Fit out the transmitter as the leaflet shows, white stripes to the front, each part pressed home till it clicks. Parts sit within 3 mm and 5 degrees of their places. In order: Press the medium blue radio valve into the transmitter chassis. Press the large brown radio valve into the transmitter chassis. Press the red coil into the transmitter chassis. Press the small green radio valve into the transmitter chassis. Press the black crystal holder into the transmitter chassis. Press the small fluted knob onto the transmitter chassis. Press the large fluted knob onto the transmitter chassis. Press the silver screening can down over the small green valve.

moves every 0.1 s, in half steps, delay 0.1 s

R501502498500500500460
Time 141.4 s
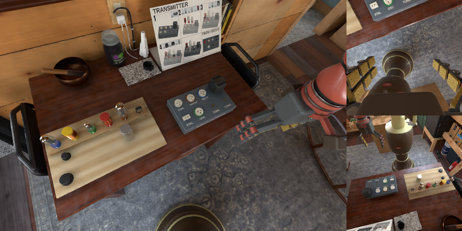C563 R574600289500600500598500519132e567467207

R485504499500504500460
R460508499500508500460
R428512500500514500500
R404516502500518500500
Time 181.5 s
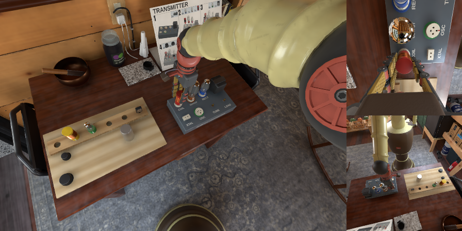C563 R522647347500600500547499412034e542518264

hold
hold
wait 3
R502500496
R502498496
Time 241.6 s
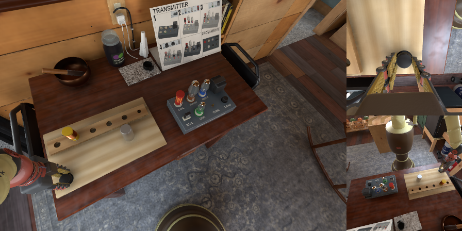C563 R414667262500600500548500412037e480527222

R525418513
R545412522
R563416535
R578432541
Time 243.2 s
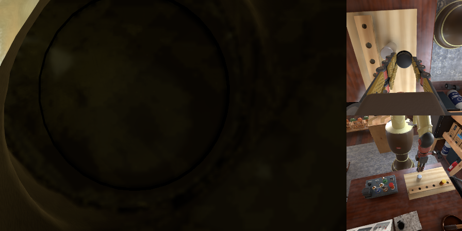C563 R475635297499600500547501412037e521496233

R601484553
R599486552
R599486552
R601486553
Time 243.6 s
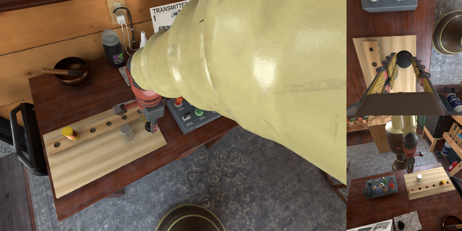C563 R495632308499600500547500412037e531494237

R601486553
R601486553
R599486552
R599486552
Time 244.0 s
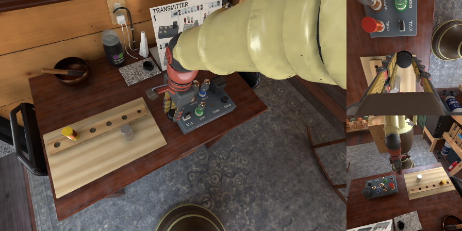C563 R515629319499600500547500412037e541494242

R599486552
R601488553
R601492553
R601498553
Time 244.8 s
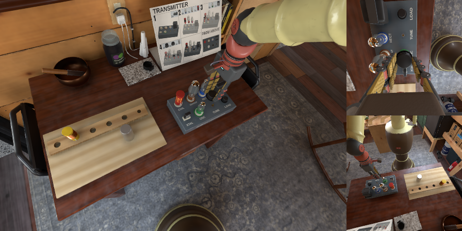C563 R553627340499600500547500412037e560501254

R540586519
R517580507
R503562499
R497544496
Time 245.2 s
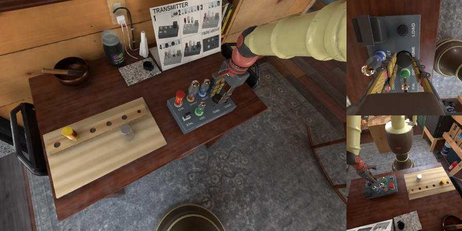C563 R565644347500600499547500412037e565512262

R497524496
R499508497500500500500
hold
hold
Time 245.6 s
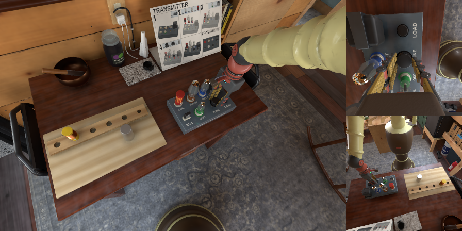C563 R565649347500600500547500412037e565515264

R499502497
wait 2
R496502498
hold
R497502496
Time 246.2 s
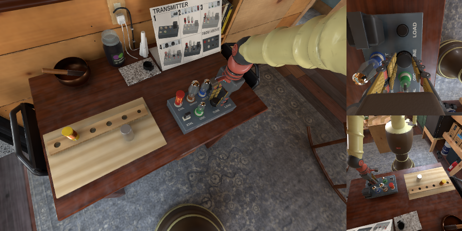C563 R565649347500600500547500412037e565516264

hold
hold
hold
R501502498
R501506498
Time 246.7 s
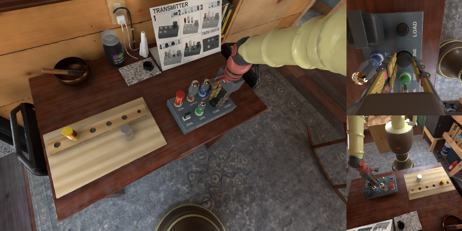C563 R564650347500600500547500412037e564516264

R501510498
R499512497
R499512497
R499510497
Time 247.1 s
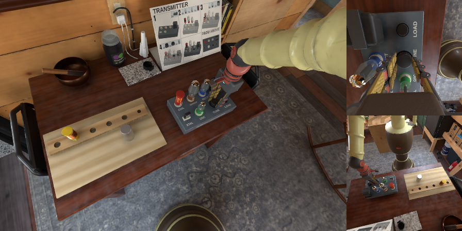C563 R564652347500600500547500412037e565517265

R501510498
R500510500
R501512498
R499512497
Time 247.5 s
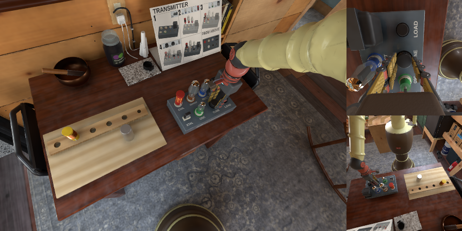C563 R564654347500600500547500412037e565518265

R499512497
R499510497
R501510498
R501510498
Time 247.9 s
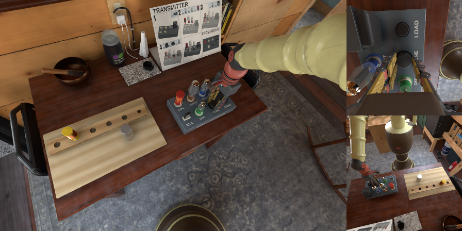C563 R564656347500600500547500412037e564519266

R501510498
R499512497
R499516497
R499520497
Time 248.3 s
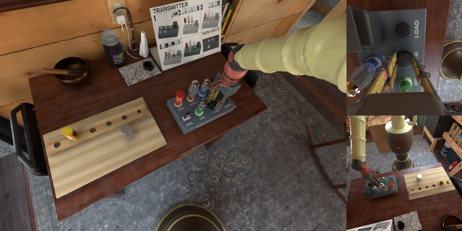C563 R564656347500600500547500412037e564520266

R500502500
R501502498
hold
hold
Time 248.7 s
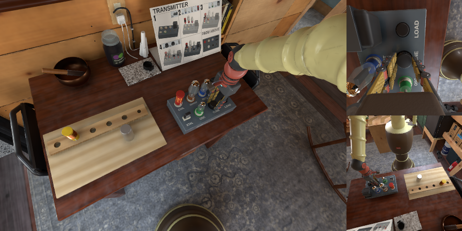C563 R564656347500600500547500412037e564520266

hold
hold
R499500497
R499498497
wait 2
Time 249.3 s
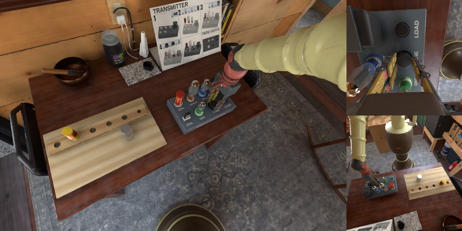C563 R564656347500600500547500412037e564520266

hold
R499498497500500500517
hold
hold
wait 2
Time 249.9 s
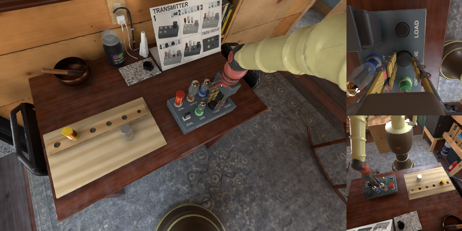C563 R564656347500600500547500412042e564519266

hold
hold
R501502498
hold
hold
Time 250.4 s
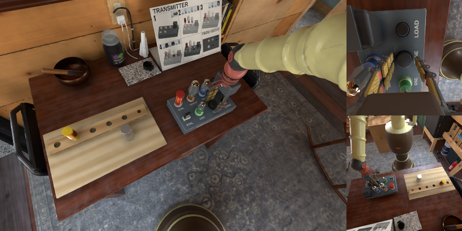C563 R564656347500600500547500412055e564520266

hold
R501474498
R501444498
R500408500
R498392495
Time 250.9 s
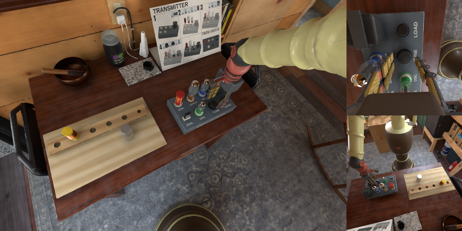C563 R565651347500600500547500412055e564516264

R492382494
R480388492500500500510
R448414479
R418444466
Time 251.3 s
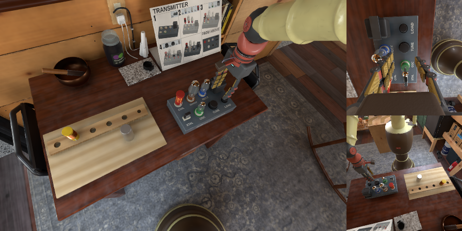C563 R562626346500600501547501412055e564503256

R396476457
R390494456
R386510454497500501500
R390512456
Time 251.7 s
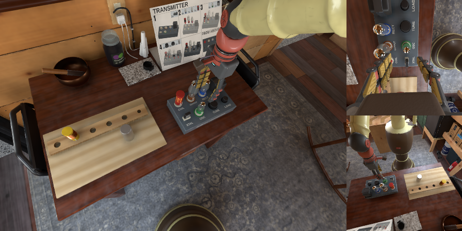C563 R541621337500600501547500412065e555496249

R393514455
R393512455
R391514454
R393514455
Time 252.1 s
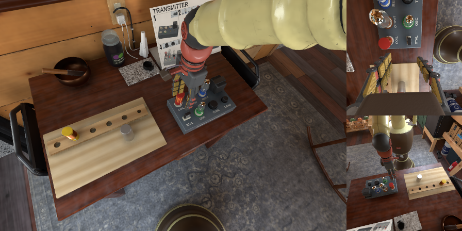C563 R519624328501600500547500412065e544495245

R392514457
R393514455
R393514455
R394514456
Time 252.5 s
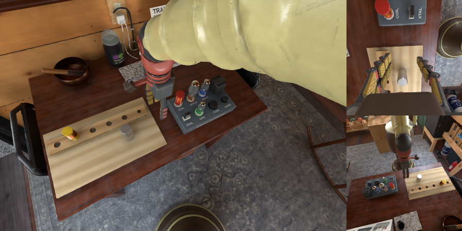C563 R496626319501600500547500412065e533496242

R394518456
R398524458
R412532465
R433540472
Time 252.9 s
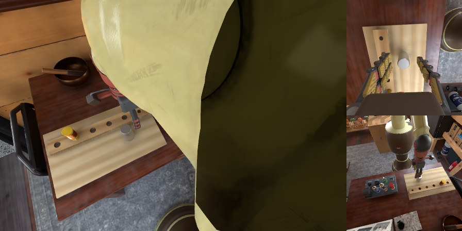C563 R475631310501600500547500412065e522499239

R459542483
R481538490
R496522495
hold
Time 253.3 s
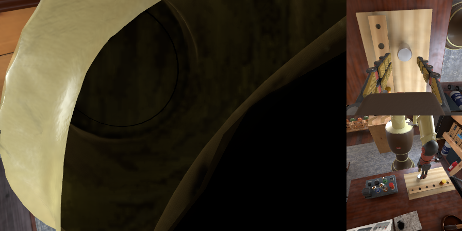C563 R467638307500600500547500412065e515504240

hold
hold
hold
R504500500
R506500501
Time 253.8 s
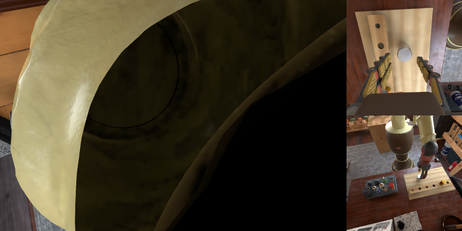C563 R466639307500600500547500412065e515504240

hold
R504500497
hold
hold
R504516497
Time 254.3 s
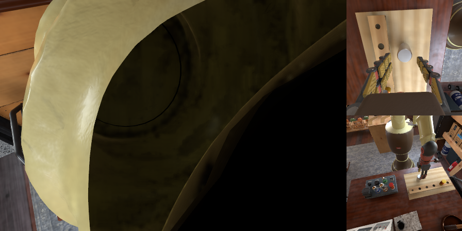C563 R467638307500600500547500412065e515504240

R504534497
R505554496
R504560497
R504558497
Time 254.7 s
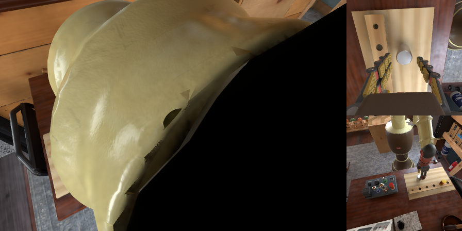C563 R467644307500600500547500412065e514508242

R503546499
R501530498
R502520496
hold
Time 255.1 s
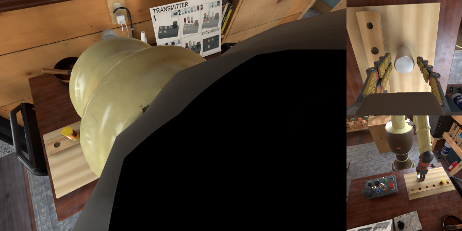C563 R467654307500600500547500412065e512513245

hold
R503500499
R503500499500500500460
R503500499500500500460
R503500499500500500460
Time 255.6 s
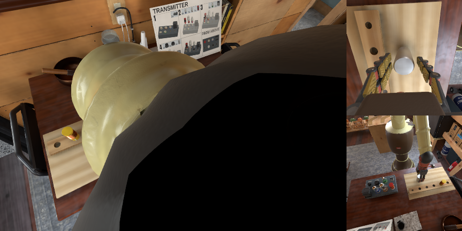C563 R467655307500600500547500412065e512514245

hold
hold
R501500498500500500460
R501500498500500500460
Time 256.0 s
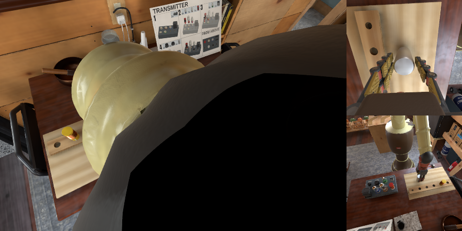C563 R467655307500600500547500412055e512514245

R501500498500500500460
R503500499502500501490
R503500499502500501490
R504500497500500500490
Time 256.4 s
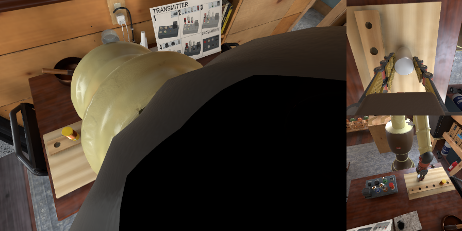C563 R467655307500600500547500412044e512514245

hold
hold
R501500498
hold
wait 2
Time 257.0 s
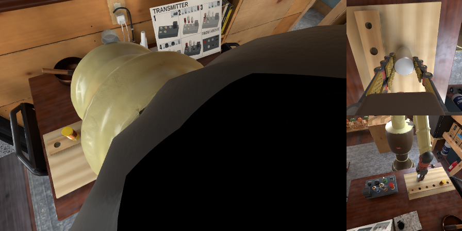C563 R467655307500600500547500412043e512514245

hold
R523490508
R546476515
R573462525
R587454528
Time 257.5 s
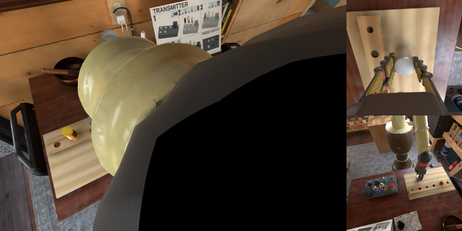C563 R471653309500600500547500412043e515512246

R594450531
R596450532
R595450534
R596450532
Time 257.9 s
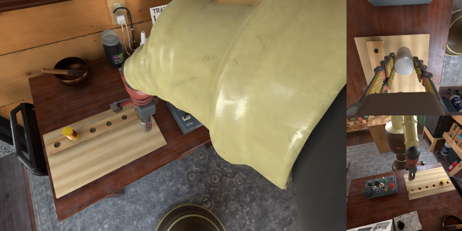C563 R489643315499600500547500412043e526504246

R593448533
R594450531
R593450533
R596450532
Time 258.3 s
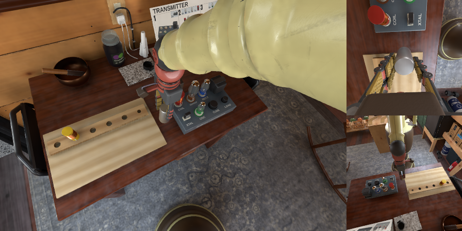C563 R508633323499600500547500412043e537498246

R595450534
R596452532
R595452534
R593454533
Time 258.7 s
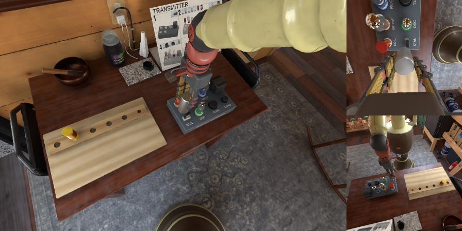C563 R527623330500600500547500412043e547494245

R584474529
R571498524
R545520513
R521528507
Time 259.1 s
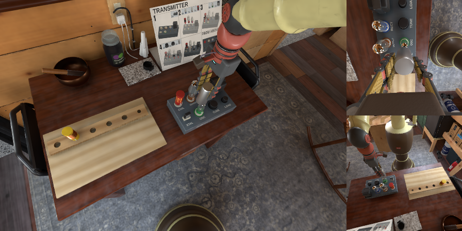C563 R544617336500600500547500412043e555494247

R504522500
hold
hold
hold
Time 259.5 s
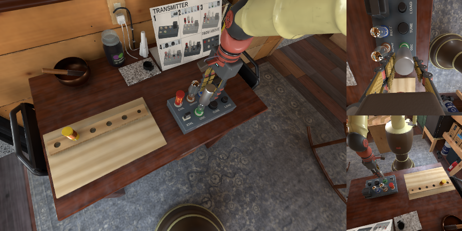C563 R547621337500600500547500412043e556496249

hold
hold
hold
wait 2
R499514497
